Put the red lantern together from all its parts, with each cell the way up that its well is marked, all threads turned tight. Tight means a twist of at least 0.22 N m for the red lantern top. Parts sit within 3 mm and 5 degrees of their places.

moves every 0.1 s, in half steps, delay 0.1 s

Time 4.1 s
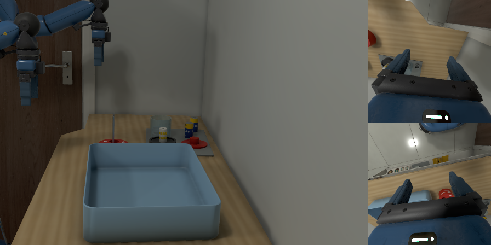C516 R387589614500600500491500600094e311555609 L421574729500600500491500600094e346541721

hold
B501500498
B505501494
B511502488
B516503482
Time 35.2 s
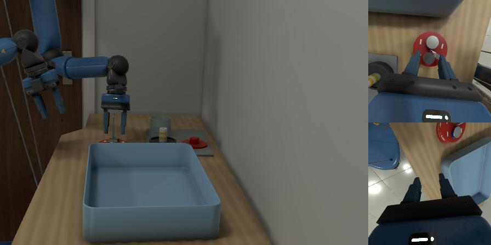C516 R407598610534594501594466497046e311567607 L450618642502594466400500493050e380569703

L550482565502460501500
L572492571502460501500
L588496567500462500500
L600500555500466500500
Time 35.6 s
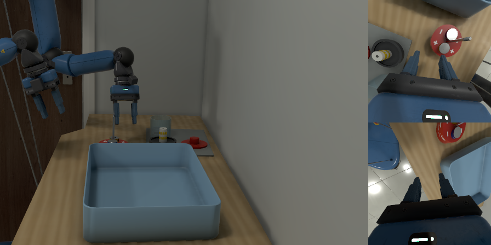C516 R407598610534594501594466497046e311567607 L460615654510595469405500468050e382569704

L602502544499470497500
L594502533499476497500
L581502525501482498500
L558500516501488498500
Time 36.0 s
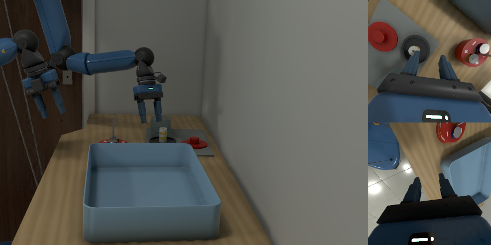C516 R408598610534594501594466497046e311567607 L484615665518594471416499446050e398565702

L536500510498494499500
L517498503
L504498500501498498500
hold
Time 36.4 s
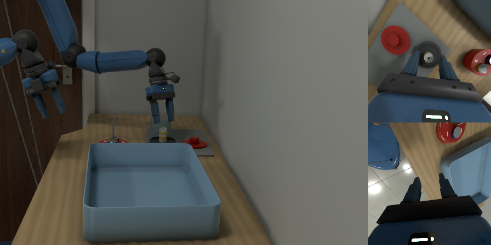C516 R408598610534594501594466497046e311567607 L491615667519594472418499442050e402563702

hold
hold
hold
hold
L500516500
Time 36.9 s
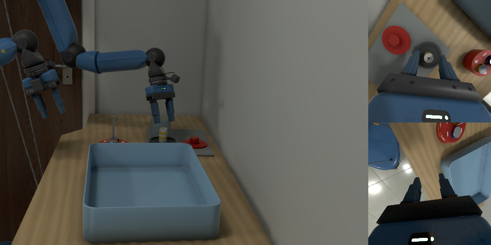C516 R407598610534594501594466497046e311567607 L491615667520594472419500442050e402564702

L500534500
L498544499500502500500
L500544500
L500534500
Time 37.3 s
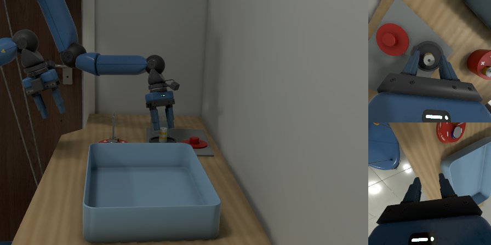C516 R407598610534594501594466497046e311567607 L491623667519594472418500443050e402564702

L499522502
L499510502
hold
hold
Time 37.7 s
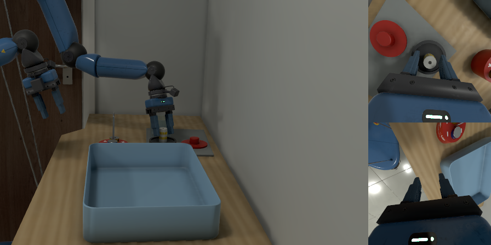C516 R407598610534594501594466497046e311567607 L491627667520594472418500443050e402563702

L500500500500500500465
hold
hold
hold
hold
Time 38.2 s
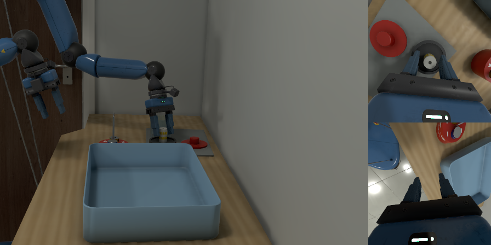C516 R407598610534594501594466497046e311567607 L491627667519594472418500443047e402563702

hold
hold
hold
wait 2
L500480500
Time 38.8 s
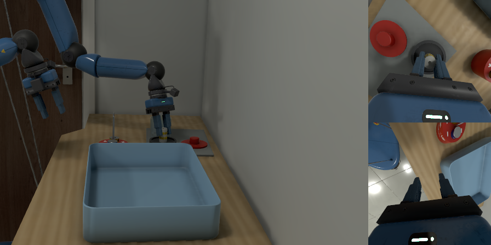C516 R407598610534594501594466497046e311567607 L491627667519594472418500443026e402563702

L498458496
L490434489500506500500
L480418479500512500500
L468414460499518502500
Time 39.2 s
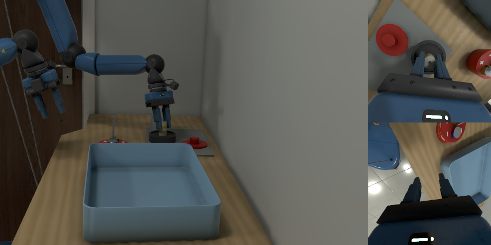C516 R408598610534594501594466497046e311567607 L490616666519594472416500445026e401564702

L456416446499520502500
L451420438500520500500
L449424437500518500500
L451434441499516502500
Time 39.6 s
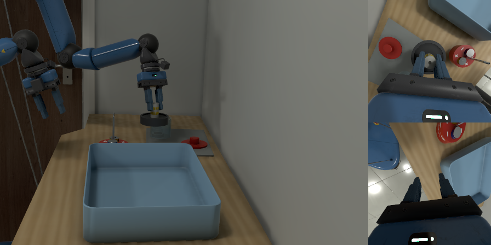C516 R407598610534594501594466497046e311567607 L480598654515594469410501457026e399564698

L458446449499512502500
L470460464499508502500
L481474477500506500500
L491488488
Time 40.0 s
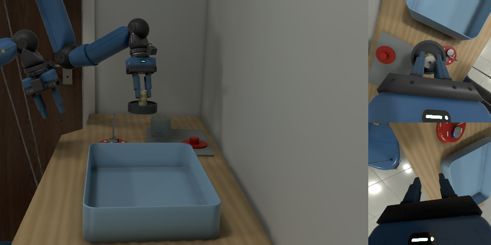C516 R407598610534594501594466497046e311567607 L472588645512594468407500464026e399564696

hold
L500498500
hold
hold
hold
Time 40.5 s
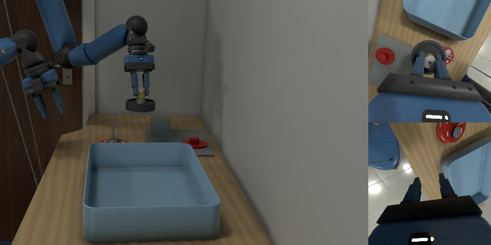C516 R407598610534594501594466497046e311567607 L471586643512594468406500466026e399564695

hold
L478500494
L454500484
L434500477
L423500473501500503500
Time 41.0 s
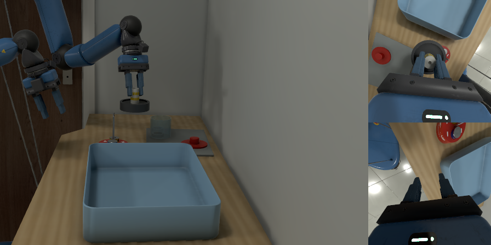C516 R408598610534594501594466497046e311567607 L465587641512594468406500465026e396565695

L429506474
L444512481
L467518489
L487524495
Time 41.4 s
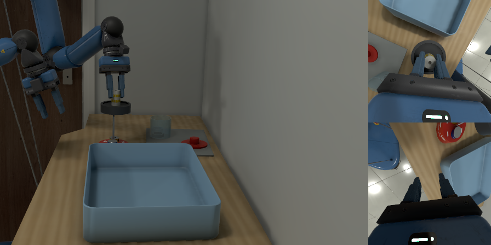C516 R407598610534594501594466497046e311567607 L450589636511594468406500465026e385568698

L497524498
L500518500
L500516500
L500514500
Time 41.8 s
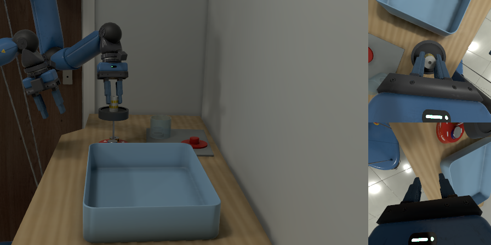C516 R408598610534594501594466497046e311567607 L450594636511594468406499466026e384568699

hold
hold
hold
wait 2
L499522502
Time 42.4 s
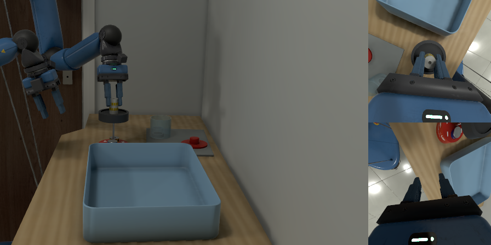C516 R407598610534594501594466497046e311567607 L450595636511594468406499466026e384568699

L499544502
L500558500
L500562500
L500558500
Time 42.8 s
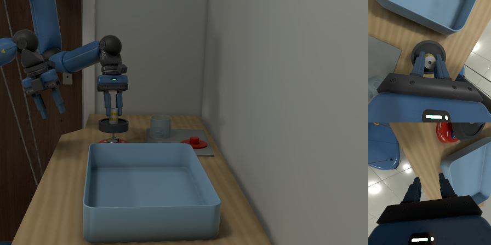C516 R407598610534594501594466497046e311567607 L450607636511594468406499466026e381569701

L499548502
L499534502
L500524500
hold
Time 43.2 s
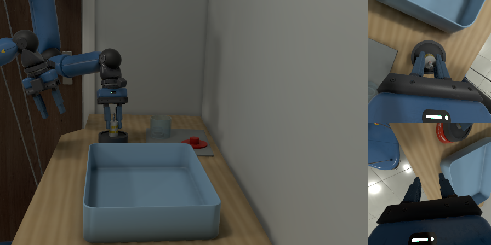C516 R407598610534594501594466497046e311567607 L450615636511594468406499465026e380569702

L498502499
hold
hold
L500500500500500500524
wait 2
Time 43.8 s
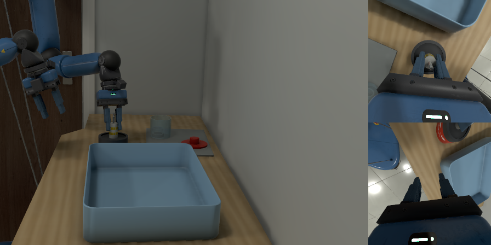C516 R407598610534594501594466497046e311567607 L450616636512594468406500465026e379569702

hold
hold
hold
hold
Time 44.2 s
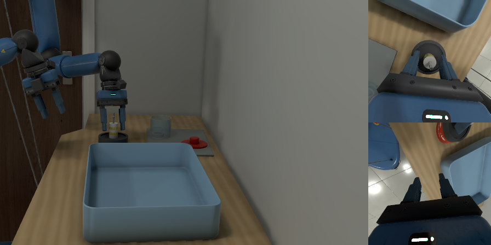C516 R407598610534594501594466497046e311567607 L450616636511594468406500465050e380569702

hold
L497496524500496500540
L499490553500492500540
L506488583500484500530
L521488606502478501500
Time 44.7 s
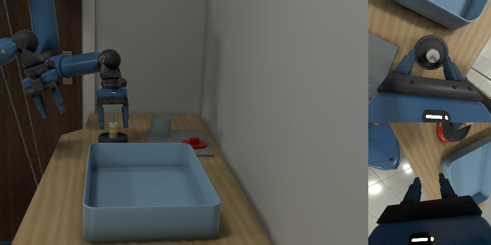C516 R408598610534594501594466497046e311567607 L450615641512594469407500463079e377569705

L537492613502474501500
L553496613502472501500
L566500612502472501500
L575502608501472498500
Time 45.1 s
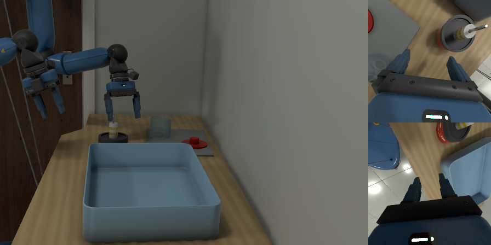C516 R407598610534594501594466497046e311567607 L459613669518594472418499443094e374570709

L581502602501474498500
L584502597501476498500
L580502588501478498500
L572504578501482498500
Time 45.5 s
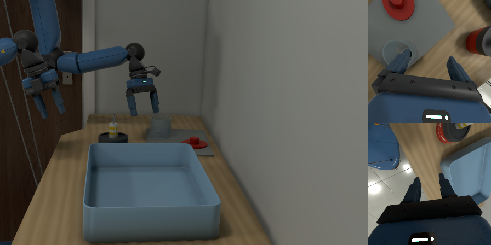C516 R407598610534594501594466497046e311567607 L477614691524594476430499429094e385568709

L555502556501488498500
L535500535501492498500
L516500516
hold
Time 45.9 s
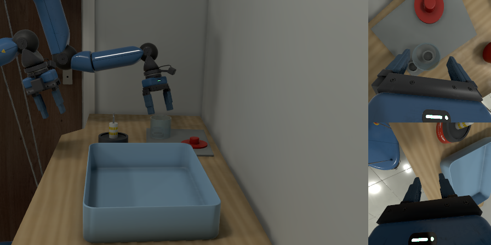C516 R408598610534594501594466497046e311567607 L487614702526594477436499423094e392567711

hold
L500500500
hold
hold
hold
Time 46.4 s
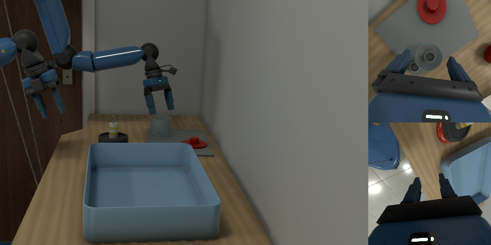C516 R407598610534594501594466497046e311567607 L487614702526594478436500423094e392567711

L500516500
L498532499
L498538499
L500540500
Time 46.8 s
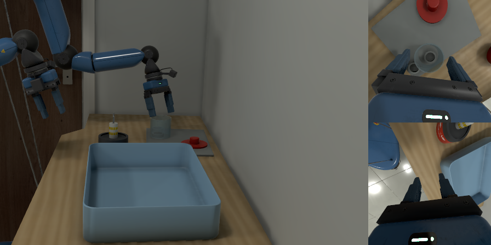C516 R407598610534594501594466497046e311567607 L487619702526594478436500423094e392567711

L500532500
L500520500
L500510500
hold
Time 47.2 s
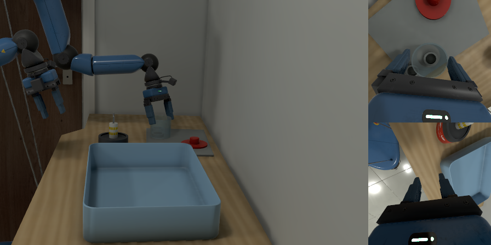C516 R408598610534594501594466497046e311567607 L487625702526594478436500423094e392567711

hold
L500498500500500500482
hold
hold
hold
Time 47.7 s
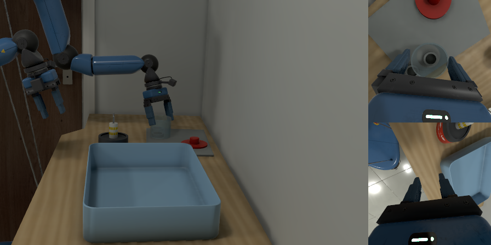C516 R407598610534594501594466497046e311567607 L487625702526594478436500423094e392567711

hold
hold
hold
L500500500500500500493
L500500500500500500504
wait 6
L500478500
L498454499
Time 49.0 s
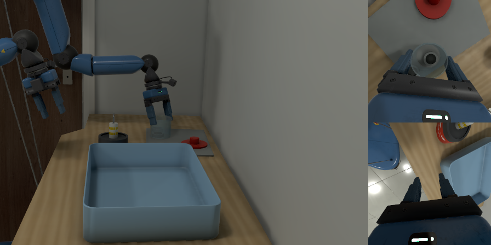C516 R407598610534594501594466497046e311567607 L487625702526594478436500423082e392567711

L492430486502508501500
L482414471502516501500
L471410450501520503500
L462416431501522503500
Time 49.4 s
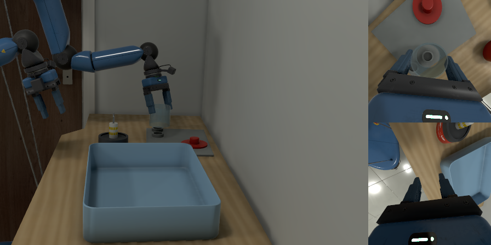C516 R408598610534594501594466497046e311567607 L485609697524594477430500428082e392567710

L457424421500522500500
L452432413499522502500
L449440409499522502500
L447448405499522502500
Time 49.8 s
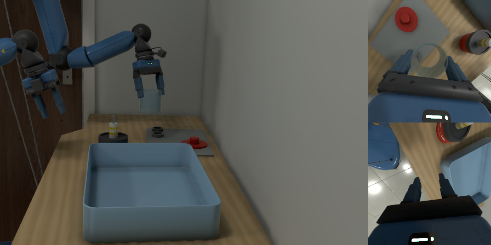C516 R407598610534594501594466497046e311567607 L476594682520595474421500439082e390567707

L445456402499522502500
L443462401497520501500
L442472398497520501500
L442484398497520501500
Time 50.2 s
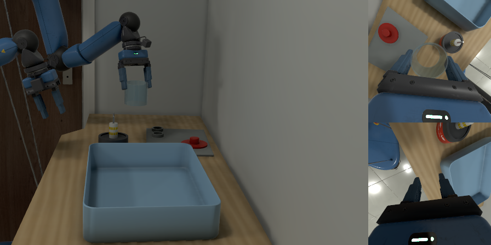C516 R407598610534594501594466497046e311567607 L464584661516594471412500452082e389567702

L447494405497516501500
L455502420498512499500
L468506441498508499500
L480506463497506501500
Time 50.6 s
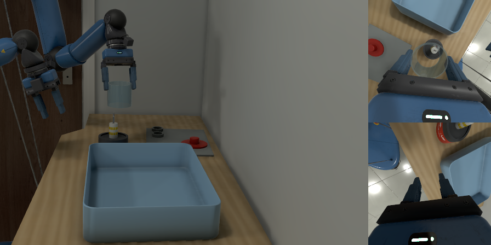C516 R407598610534594501594466497046e311567607 L452583639513594469407500464082e387567697

L490502482
L496500495
hold
hold
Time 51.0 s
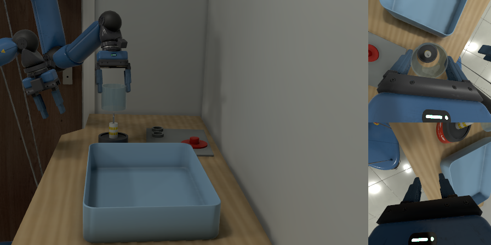C516 R407598610534594501594466497046e311567607 L450583636511594468406499465082e387567697

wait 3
L500520500
L501542498
L499558497
L498566499
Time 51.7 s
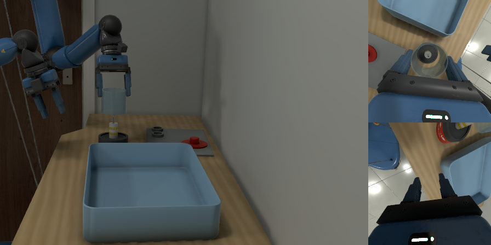C516 R407598610534594501594466497046e311567607 L450588636511594468406499465082e386568698

L499562502
L499552502
L499536502
L500524500
